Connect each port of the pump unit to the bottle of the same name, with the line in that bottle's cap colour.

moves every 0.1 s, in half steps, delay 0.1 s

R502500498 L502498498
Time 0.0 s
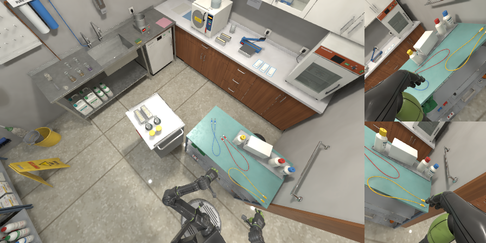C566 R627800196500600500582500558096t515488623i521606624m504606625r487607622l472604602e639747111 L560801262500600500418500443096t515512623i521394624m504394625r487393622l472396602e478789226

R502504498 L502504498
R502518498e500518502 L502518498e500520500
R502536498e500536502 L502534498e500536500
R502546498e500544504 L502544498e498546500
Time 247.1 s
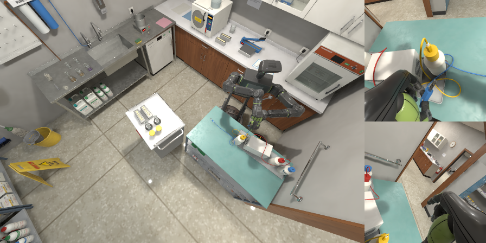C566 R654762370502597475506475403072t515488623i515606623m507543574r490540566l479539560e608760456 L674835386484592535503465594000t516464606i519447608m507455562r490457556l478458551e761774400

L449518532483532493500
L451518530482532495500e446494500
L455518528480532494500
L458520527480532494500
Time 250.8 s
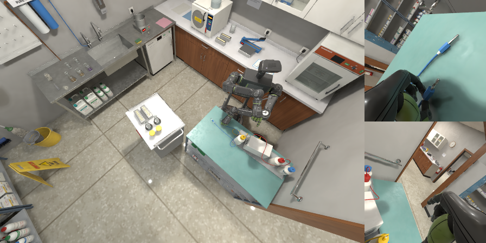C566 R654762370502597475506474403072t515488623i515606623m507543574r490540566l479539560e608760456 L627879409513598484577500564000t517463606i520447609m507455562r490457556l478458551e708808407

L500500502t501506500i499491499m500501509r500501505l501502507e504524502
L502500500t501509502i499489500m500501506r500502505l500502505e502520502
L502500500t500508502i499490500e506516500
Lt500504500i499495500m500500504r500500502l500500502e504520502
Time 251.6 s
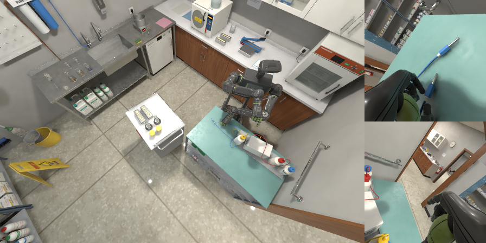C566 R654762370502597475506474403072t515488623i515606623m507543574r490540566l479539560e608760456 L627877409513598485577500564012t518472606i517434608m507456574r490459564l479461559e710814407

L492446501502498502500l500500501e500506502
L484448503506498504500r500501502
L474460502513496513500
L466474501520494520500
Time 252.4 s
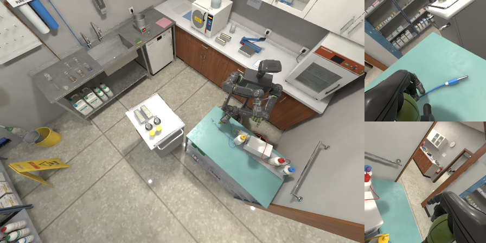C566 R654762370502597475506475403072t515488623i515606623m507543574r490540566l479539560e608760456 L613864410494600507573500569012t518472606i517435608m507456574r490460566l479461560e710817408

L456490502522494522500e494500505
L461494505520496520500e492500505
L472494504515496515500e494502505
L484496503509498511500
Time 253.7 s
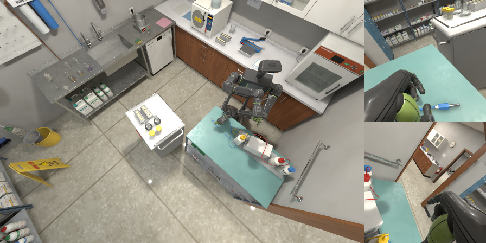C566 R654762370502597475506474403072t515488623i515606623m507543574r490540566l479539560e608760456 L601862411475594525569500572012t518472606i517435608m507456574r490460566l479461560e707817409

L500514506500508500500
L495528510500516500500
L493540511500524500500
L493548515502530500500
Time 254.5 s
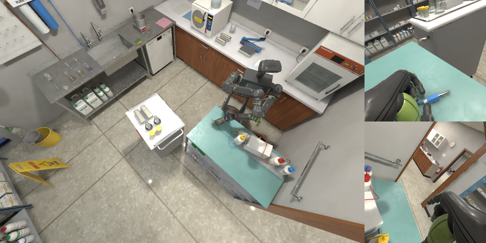C566 R654762370502597475506474403072t515488623i515606623m507543574r490540566l479539560e608760456 L598877415482593531586500551012t518472606i517435608m507456574r490460566l479461560e704824414

L502512502
L502510502
L502510500
L502506500
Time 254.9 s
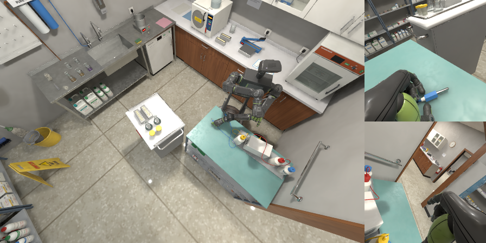C566 R654762370502597475506474403072t515488623i515606623m507543574r490540566l479539560e608760456 L598880415482593532586499551012t518472606i517435608m507456574r490460566l479461560e704826415

L502502502
hold
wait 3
L504498502t499498500i500502500
L504496502t500495500i501505500
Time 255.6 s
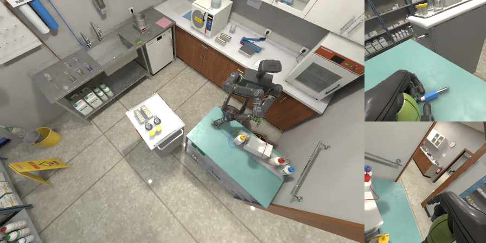C566 R654762370502597475506474403072t515488623i515606623m507543574r490540566l479539560e608760456 L598881415482593532586499551011t518472606i517435608m507456574r490460566l479461560e703826415

hold
Li501505500
Lt500498500i500505500
Li500505500
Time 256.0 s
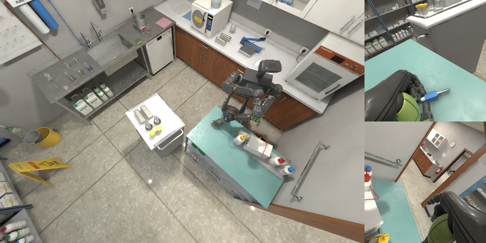C566 R654762370502597475506475403072t515488623i515606623m507543574r490540566l479539560e608760456 L598881415482593532586499551004t518467606i519440608m507456574r490460566l479461560e704826415

Lt500501499i500501499
Lt500499498i500502498m500500499r500499498l500500498
Lt501496497i501503497m500500497r500500497l501500497
Lt501496498
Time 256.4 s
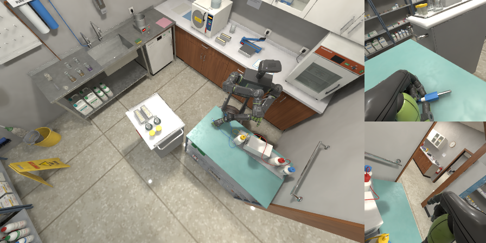C566 R654762370502597475506474403072t515488623i515606623m507543574r490540566l479539560e608760456 L598881415482593532586499551003t518467605i518442607m507456573r490460565l479461559e704826415

Lt500496499i500504499m500500497r500500497l501499497
Lt500496499i501505499m500500497r500500497
Lm500500497r500500497l500500498
Lt500495498i501506498m500500497r500500497l500500498
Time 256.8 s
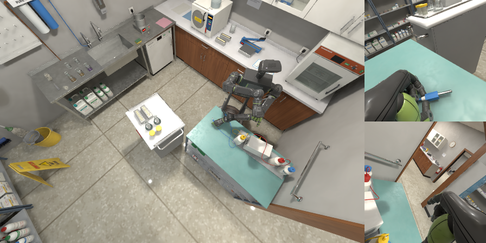C566 R654762370502597475506474403072t515488623i515606623m507543574r490540566l479539560e608760456 L598881415482593532586499551001t518465605i519443607m507456569r491460561l479460555e704826415

Lt500494498m500500497l500500498
Lm500500497r499500497l500499498
Li501506497m500500497r499499498l500499498
Li501506498
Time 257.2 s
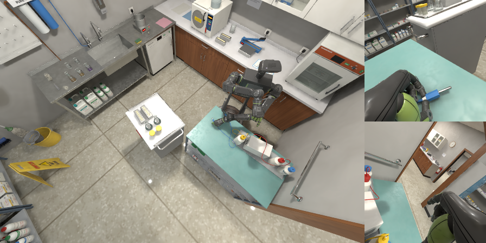C566 R654762370502597475506474403072t515488623i515606623m507543574r490540566l479539560e608760456 L598881415482593532586499551000t517464606i519445607m507456565r490460558l479459553e704826415

Lt501495498m500499498r500499499l500499499
hold
Lt501493497i501506497r500499499
hold
Lt501495498i501505498r500499499
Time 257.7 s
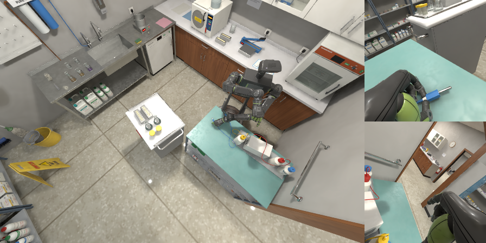C566 R654762370502597475506474403072t515488623i515606623m507543574r490540566l479539560e608760456 L598881415482593532586499551000t518464606i519446608m507455563r490459557l478458551e704826415

Lt500497499i500503499r500499500
Lm500500502r500499501l500501501
Lm500501503r500500502
Ll501501502
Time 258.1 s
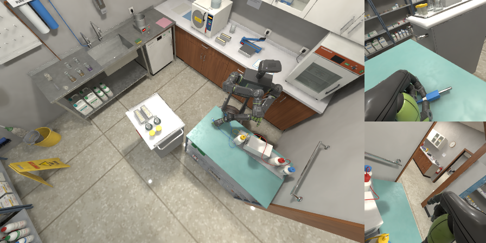C566 R654762370502597475506474403072t515488623i515606623m507543574r490540566l479539560e608760456 L598881415482593532586499551000t517465607i519446608m507455564r490458557l478459552e704826415

Lm500500502r500500502
hold
hold
L502490502t501495498i501504498
L504480500t501493497i501506496m500500499r500500499
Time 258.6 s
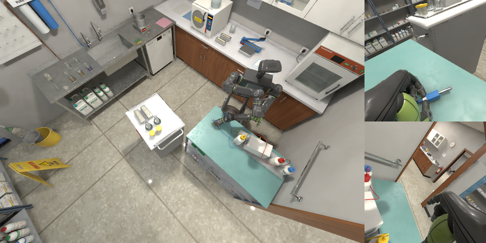C566 R654762370502597475506474403072t515488623i515606623m507543574r490540566l479539560e608760456 L598881415482593532586499551000t517465607i519446608m507456566r490458559l479459554e704826415

L506464500i501507496m500500498r500500498l500499499e505478486
L514450499r500499497l500499498
L537436493504492498500m500499498
L559430485508482497500
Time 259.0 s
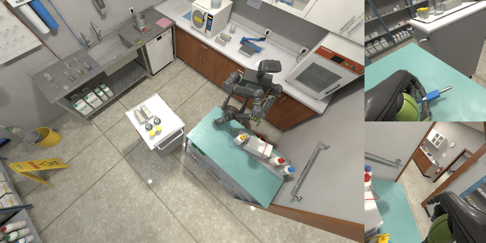C566 R654762370502597475506474403072t515488623i515606623m507543574r490540566l479539560e608760456 L600872415482593532586499552000t517464607i519446608m507456564r490457557l479459552e705822412

L578432480510478497500t501492496l500500499
L588438479512478497500t501491495i502509495m500500499
L592442478512478497500t501489494i502510494e581474463
L594444478512478495500t501488493i502511493e585470467
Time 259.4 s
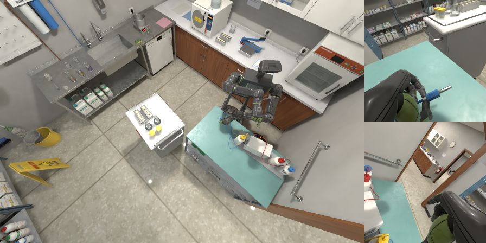C566 R654762370502597475506474403072t515488623i515606623m507543574r490540566l479539560e608760456 L617858410478591535576493565000t517464606i520446608m507455563r490457556l478459551e720817403

L592446476512476495500t502487493i501512492
L593446474512476495500t502486492i501513491
L593448472514476495500
L593454468514476495500r499500499
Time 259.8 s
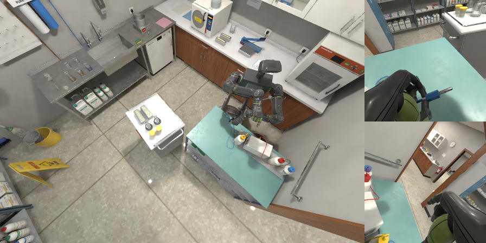C566 R654762370502597475506474403072t515488623i515606623m507543574r490540566l479539560e608760456 L637846405473588539562485577000t517463606i519446608m507455563r490457556l478459551e739812397

L587460465514474495500i503513492e577476496
L579466464514472495500
L571472466516470495500
L565476467517468493500
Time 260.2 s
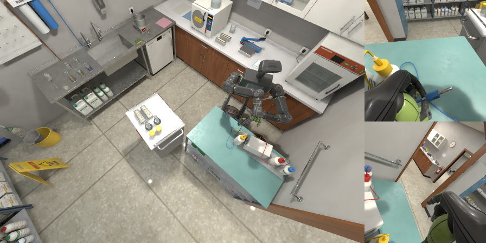C566 R655762370502597475506474403072t515488623i515606623m507543574r490540566l479539560e608760456 L655838397467584542545475586000t517463606i519446608m507455563r490457556l478459551e756807396

L561480469517466493500t502488494i502511493
L559482467516466495500t502492497i502508496
L559486465516466495500t502494498i501506497
R502498504 L559486463517468493500t502494497
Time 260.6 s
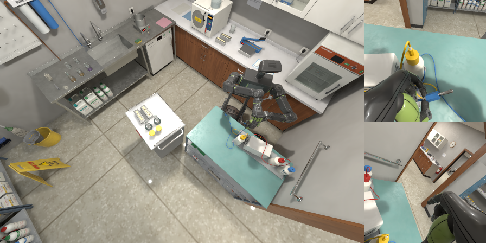C566 R654762370502597475506475403072t515488623i515606623m507543574r490540566l479539560e608760456 L669834389459580543521462590000t516463606i521446608m507455563r490457556l478459551e766805398

R506506502500498500500 L559486461517468493500t502493497e535484509
R512518501500496502500 L559488461516466495500i501507496e535484511
R524536500500492502500 L559488461517466493500
R534550497498490502500 L559486461517468493500
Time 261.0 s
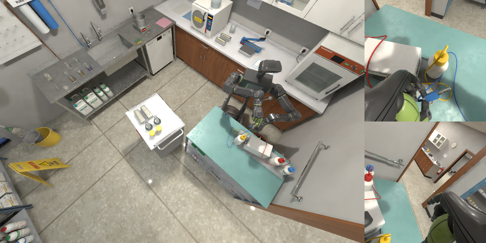C566 R657765370501597475508475404072t515488623i515606623m507543574r490540566l479539560e608761455 L682831380451576542496450586000t516463606i520446608m507455563r490457556l478459551e775802400

R539566495498488504500 L562488459516468495500
R545570496498486504500 L566488457516466495500
R547570496500484504500 L569488462517466493500
R545568496500484504500 L569490466515466493500
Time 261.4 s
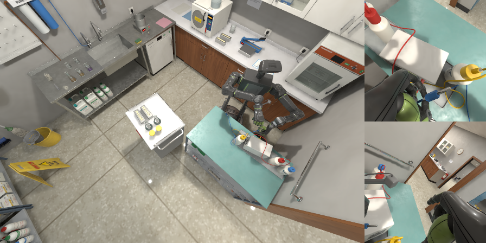C566 R666780368501596474518474405072t515488623i515606623m507543574r490540566l479539560e607767452 L696829371443573538473440575000t516463606i520446608m507455563r490457556l478459551e782800403

R545570496498484502500 L567494469515466493500
R545570496498486502500 L562498475516468495500
R545570496498486504500 L560502483516468495500
R545568496498484504500 L563508487517466493500e527494516
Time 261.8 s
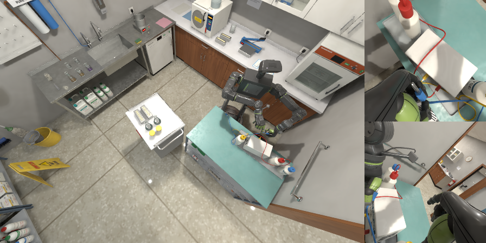C566 R677796366502596473530474408072t515488623i515606623m507543574r490540566l479539560e609775448 L711828364437571532454432557000t517463606i520446608m507455563r490457556l478459551e788799406

R545570496500484502500 L568516498517466493500t502492496i500508495
R547570496498486502500 L570524508514466495500t502493497i500507496
R545568496498486504500 L569542516516468495500
R544568498498484504500 L565554517516470495500
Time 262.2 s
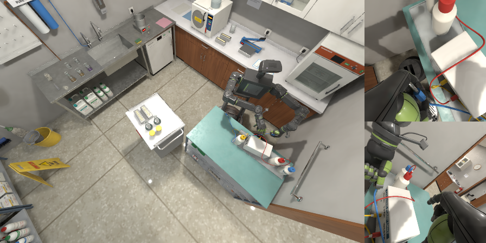C566 R687812365503596472541473413072t515488623i515606623m507543574r490540566l479539560e613783444 L726833363432570523439429534000t517463606i519446608m507455563r490457556l478459551e795799411

R543570496498486504500 L545558514510480497500
R541570495500488502500 L525556508
R537572493500486502500 L514556503
R531572491498486504500e529550488 L506554500500500498500e504508504
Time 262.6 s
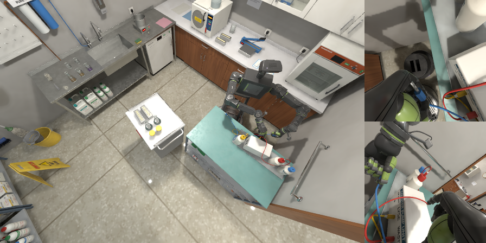C566 R697828363503596472551474418072t515488623i515606623m507543574r490540566l479539560e618792441 L735846365431569520434428522000t517463606i519446608m507455563r490457556l478459551e802802417

R519562492498490502500 L498554500e498512500
R506550495 L496552498e496514498
R498536496 L496550498e494518498
R494530496 L496544500e494516498
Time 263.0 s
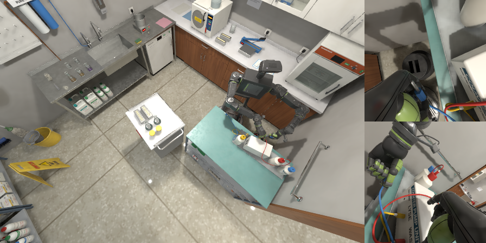C566 R701841361504596472556474421072t515488623i515606623m507543574r490540566l479539560e623801439 L736859364431570520434428521000t517463606i519446608m507455563r490457556l478459551e802805418

R494518498 L496532500
R494512500 L498520500
hold
hold
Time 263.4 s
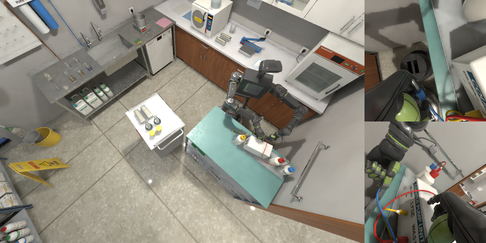C566 R700846359504596471556474421072t515488623i515606623m507543574r490540566l479539560e623803439 L735866364431570520433428521000t517463606i519446608m507455563r490457556l478459551e801807417

L498496504500500502500
hold
hold
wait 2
R498498504
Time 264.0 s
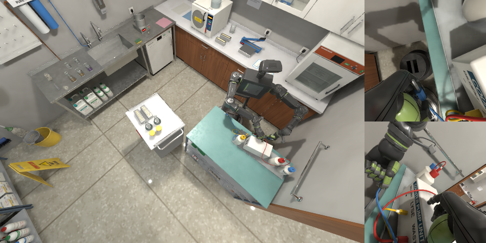C566 R700846359504596471556474421072t515488623i515606623m507543574r490540566l479539560e623804439 L735866364431569520434428521000t517463606i519446608m507455563r490457556l478459551e802807418

R496498504 L496498504
hold
hold
hold
hold
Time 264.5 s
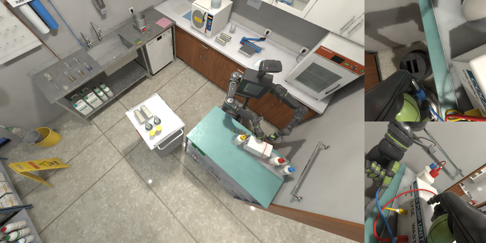C566 R699846359504596471556474421072t515488623i515606623m507543574r490540566l479539560e622804439 L735866364431569520434428521000t517463606i519446608m507455563r490457556l478459551e801808417

hold
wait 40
R497486508
R495472514
R492450523
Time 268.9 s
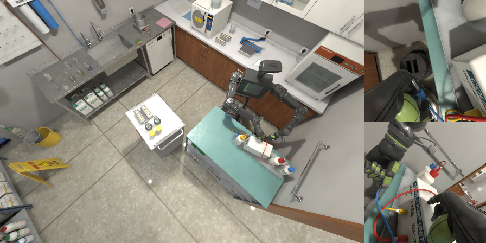C566 R699845360504596471556474421072t515488623i515606623m507543574r490540566l479539560e622803440 L735866364431569520434428521000t517463606i519446608m507455563r490457556l478459551e801808417

R487430533 L500494502
R474422542 L500488504
R464422547500502500500 L500478504
R454428550500506500500 L498460502
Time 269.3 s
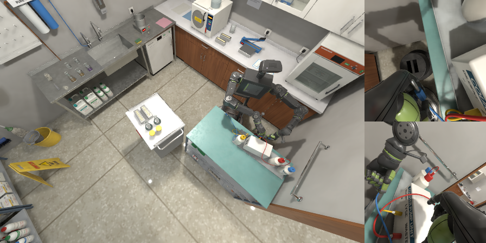C566 R696831366504596471556474421072t515488623i515606623m507543574r490540566l479539560e616795442 L735865364431569520434428521000t517463606i519446608m507455563r490457556l478459551e802807418

R446434552500508500500 L498444500498500498500
R439440553500510500500 L494432498494500498500
R435444553502510500500 L491424493490502495500
R431450553502508500500 L487416491485506491500
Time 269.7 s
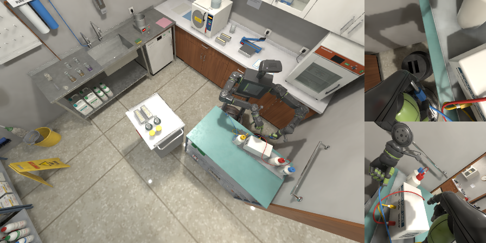C566 R684817377502595470551473418072t515488623i515606623m507543574r490540566l479539560e603787448 L734854363431570518434429523000t517463606i519446608m507455563r490457556l478459551e802805417

R428456548502508500500 L483414489477506488500
R420464546500510500500 L477412484473508488500
R416472543500510500500 L477414482475508488500e476472478
R412480539502510500500 L477412482473508488500e474470480
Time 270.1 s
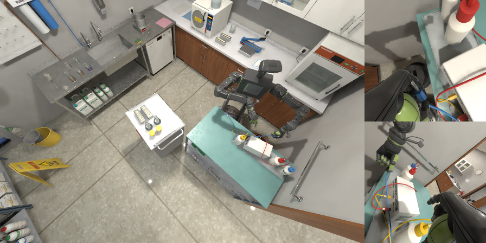C566 R668808387500596470545474415072t515488623i515606623m507543574r490540566l479539560e591783459 L731836360438578510430439536000t517463606i519446608m507455563r490457556l478459551e798800414

R413486535502510500500 L477414484473508488500e472470480
R415490531500510502500 L477416484473508488500e470470479
R423494530500508502500 L477416482471506488500e469468481
R446494522502506500500 L477414482471506488500e469464483
